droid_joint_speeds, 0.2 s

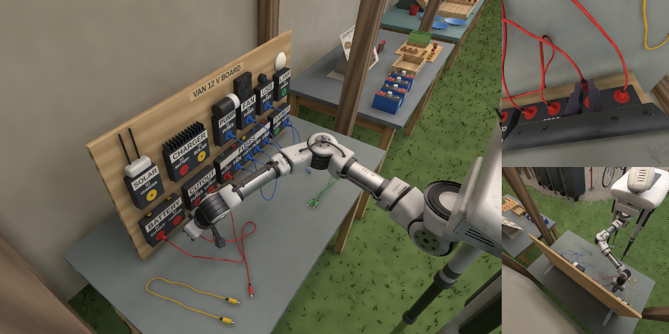R joints 13 98 -97 87 69 -76 78, 842 286 107, 49 0 -87, -1 100 0, 11. Torso joints 666. Base. Camera 328 646 946, 45 -58 -68, -80 -60 -1

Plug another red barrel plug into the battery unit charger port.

[-0.11, -0.07, 0.02, -0.38, 0.01, 0.06, -0.26, 1.00, 0.000, 0.000, 0.000, 0.00]
